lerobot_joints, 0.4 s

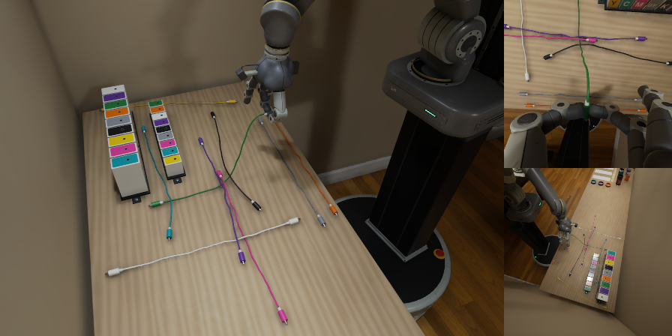R joints 10 18 -15 125 1 39 57, 473 -173 194, 8 -1 -100, -18 -98 0, 5, tips 0 -17 157, 30 95 176, 0 11 159, -30 96 176. Torso joints 834. Base. Camera 929 532 813, -35 -62 -70, -87 50 0
{"j1.pos": 10.5, "j2.pos": 18.1, "j3.pos": -14.6, "j4.pos": 124.9, "j5.pos": 0.6, "j6.pos": 38.9, "j7.pos": 57.3, "grip.pos": 3, "thumb_x.pos": 0.0, "thumb_y.pos": -17.0, "thumb_z.pos": 156.6, "index_x.pos": 30.3, "index_y.pos": 95.2, "index_z.pos": 175.9, "middle_x.pos": 0.0, "middle_y.pos": 11.0, "middle_z.pos": 159.0, "ring_x.pos": -30.3, "ring_y.pos": 95.8, "ring_z.pos": 175.8, "t1.pos": 834.2, "forward.pos": 0.0, "left.pos": 0.0, "turn_left.pos": 0.0}

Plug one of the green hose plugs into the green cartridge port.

{"j1.pos": 14.3, "j2.pos": 4.7, "j3.pos": -19.4, "j4.pos": 128.1, "j5.pos": 0.0, "j6.pos": 42.0, "j7.pos": 58.9, "grip.pos": 0, "thumb_x.pos": 0.0, "thumb_y.pos": 2.9, "thumb_z.pos": 144.3, "index_x.pos": 30.3, "index_y.pos": 94.8, "index_z.pos": 176.1, "middle_x.pos": 0.0, "middle_y.pos": -20.9, "middle_z.pos": 135.1, "ring_x.pos": -30.3, "ring_y.pos": 95.5, "ring_z.pos": 176.0, "t1.pos": 834.2, "forward.pos": 0.1, "left.pos": 0.0, "turn_left.pos": 0.0}
